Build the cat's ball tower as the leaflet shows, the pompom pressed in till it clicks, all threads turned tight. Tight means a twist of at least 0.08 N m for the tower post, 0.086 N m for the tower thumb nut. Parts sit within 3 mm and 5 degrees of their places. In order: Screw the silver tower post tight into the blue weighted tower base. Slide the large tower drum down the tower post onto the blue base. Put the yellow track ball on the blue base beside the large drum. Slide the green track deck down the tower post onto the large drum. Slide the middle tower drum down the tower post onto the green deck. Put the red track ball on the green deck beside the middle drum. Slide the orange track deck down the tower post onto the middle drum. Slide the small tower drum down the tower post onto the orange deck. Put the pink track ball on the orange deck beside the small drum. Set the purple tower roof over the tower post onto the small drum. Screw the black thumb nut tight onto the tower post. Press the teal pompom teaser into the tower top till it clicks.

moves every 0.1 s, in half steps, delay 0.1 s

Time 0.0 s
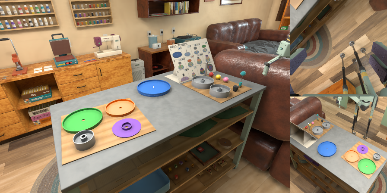C529 R645575420497600505598504481120e702561361

hold
B503499500
B510496500
B521491500
B532486500
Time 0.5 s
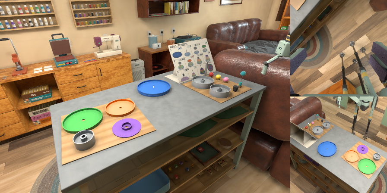C529 R644575422496600506598505481120e701561363

B541483500
B549479500
B554477500
B558476500
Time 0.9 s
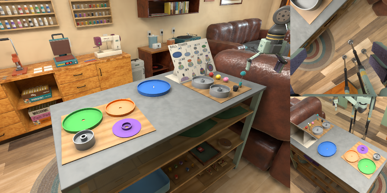C529 R634575440497600505598504481120e692561379

B560475499
B560474499
B559475500
B557476500
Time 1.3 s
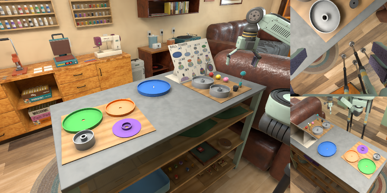C529 R621575465497600505598504481120e679561403

B551479500
B544482500
B535485500
B526489500
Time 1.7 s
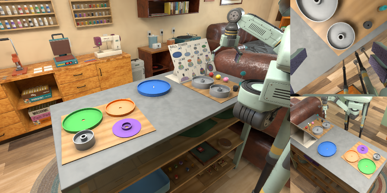C529 R609576485497600505598504481120e667561425

B516493500
B506497500
hold
hold
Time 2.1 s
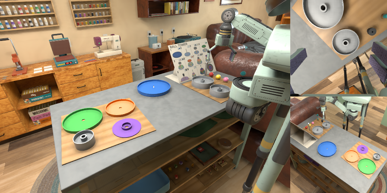C529 R606575491497600505598504481120e663561432

hold
hold
hold
R499494508e494488500
R500490521500498500460e489480502
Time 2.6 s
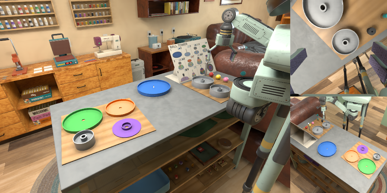C529 R607575491497600505598504481120e663561432

R501492544499496498460e477482520
R504498568499496498460e468492539
R503508588497494497460e457488545
R502512597497492497460e450486549
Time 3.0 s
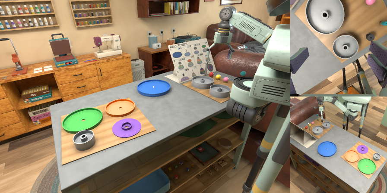C529 R607574500497600504599504483111e658558436

R503512601499492498460e444494554
R503516598500494497460e441502557
R503520598500494497460e434504558
R502520597500492497461e427502556
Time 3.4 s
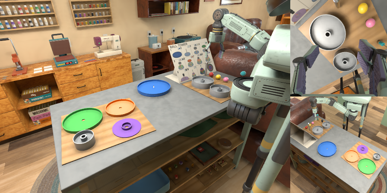C529 R608577521498600501599502489075e646556448

R504524592500494497500e422500550
R502524578502494496500e428502542
R501520552e450506528
R501518531
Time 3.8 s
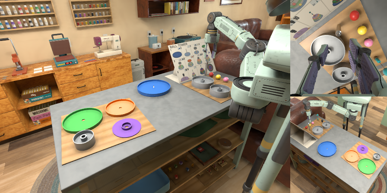C529 R608581539499600499600501494039e629557460

R502512511
hold
hold
hold
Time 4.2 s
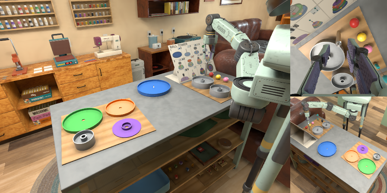C529 R608584543500600500600500494036e626558462

R501510502
R500524500
R500546500
R500562500
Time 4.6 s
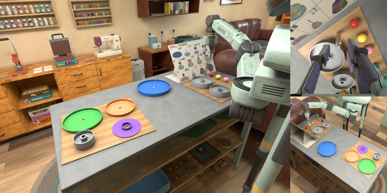C529 R608586543500600500600500494036e628559462

R502570499e534530497
R500562497
R500546497
R498528501
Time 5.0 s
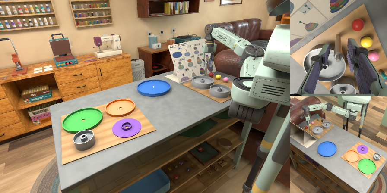C529 R609600543500600500600500494036e635566461

R500514500
hold
hold
hold
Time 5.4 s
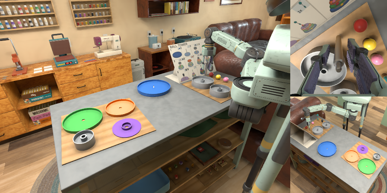C529 R608604543500600500600500494036e636568460

R500498500500500500464
hold
hold
hold
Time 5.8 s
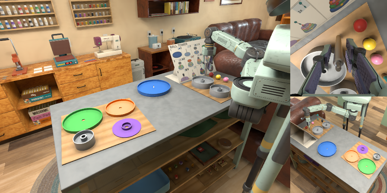C529 R608604543500600500600500494027e636568460

hold
hold
hold
hold
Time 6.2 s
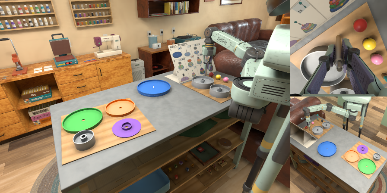C529 R608604543500600500600500494014e636568460

R500498500
R500488500
R500470500
R500442500
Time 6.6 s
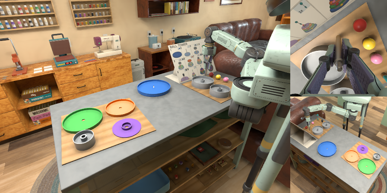C529 R609602543500600500600500494014e636567461

R498420501500498500500
R490414498e454454505
R475420493499496498500e452452500
R446436484500490500500
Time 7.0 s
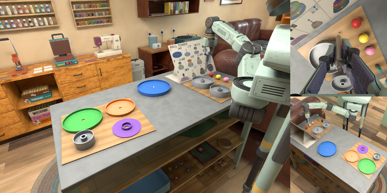C529 R607586543500600500600500495014e629560462

R421460476500484500500
R404480472500480500500
R396496472500478500500
R397506471500480500500e478498508
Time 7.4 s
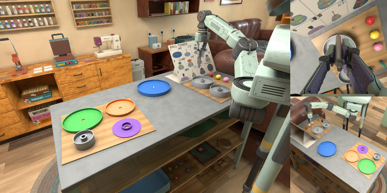C529 R590578538500600501600500508014e623555462

R393508469498480501500e471498509
R396506469498480501500e465500512
R397506471498478501500e461502513
R396506469500478500500e455502513
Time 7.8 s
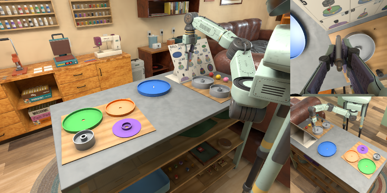C529 R567579531500600500597500523014e617555464

R396506469500480500500e450502512
R394506470500480500500e443502510
R394508470500478503500e440502510
R394508470500478503500e436504509
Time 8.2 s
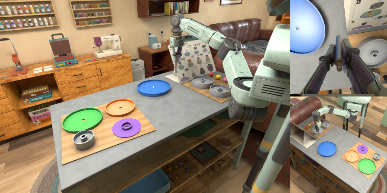C529 R544581525501600500593499538014e605555467

R394508470500480500500e430504505
R396510469500480500500e426502504
R396512469501480502500
R407512473501482502500
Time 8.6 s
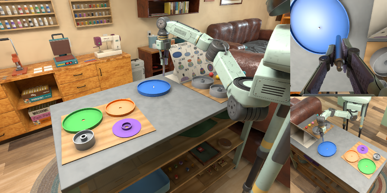C529 R522583518500600500585500552014e590556468

R418514476500484500500
R443516483500488500500
R465514491501492502500
R486508496
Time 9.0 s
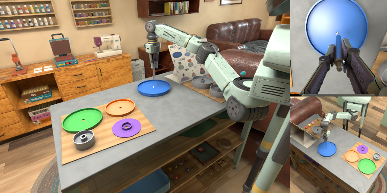C529 R506586514501600500580500561014e577558468

hold
hold
hold
R503510500
R502522499e514504504
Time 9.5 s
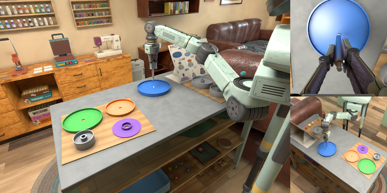C529 R505587514500600500579500561014e576559468

R502534499
R502540499
R503540500
R502532499
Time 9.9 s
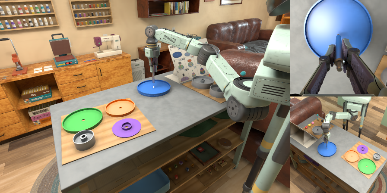C529 R506593514500600501579500561014e579561470

R502522499
R500518500
R500516500
R501512502
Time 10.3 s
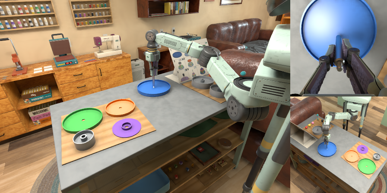C529 R506599513500600500579500561014e581564471

R501506502
hold
hold
R503502503500544500500e502492499
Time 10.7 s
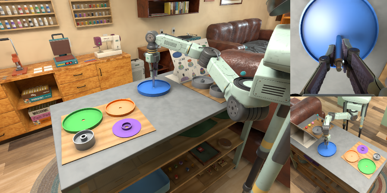C529 R506601513500600500579500561014e582565471

R503502503500588500500
R503502503500606500500e503490497
R503502503499608498500
R503502503500610500500e500488497
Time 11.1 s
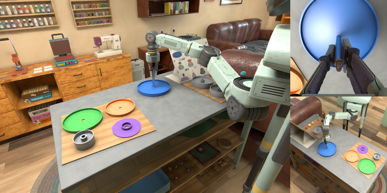C529 R506601513500600500600500506014e582564471

R503502503500610500500
R504502505500608500500e503490497
R504502502500608500500
R504502502500608500500e500484497
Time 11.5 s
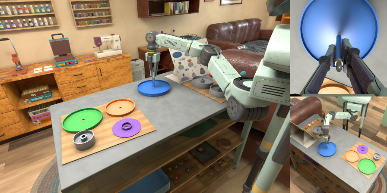C529 R506601513500600500575500434014e582562470

R504502502499610498500
R504502502499608498500e500486494
R504502502499608498500
R504502502500608497500
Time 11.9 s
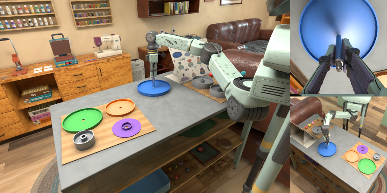C529 R506601513499600500505500400014e583559469

R503502500500608497500e499484493
R503502500500608500500
R503502500500608500500e502484493
R503502500499608498500
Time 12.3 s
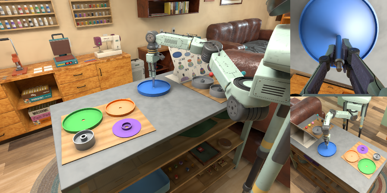C529 R506601513499600500432500427014e583557468

R503502500499606498500e500500500
R503502500499606498500
R503502500499608498500
R500502500499608498500
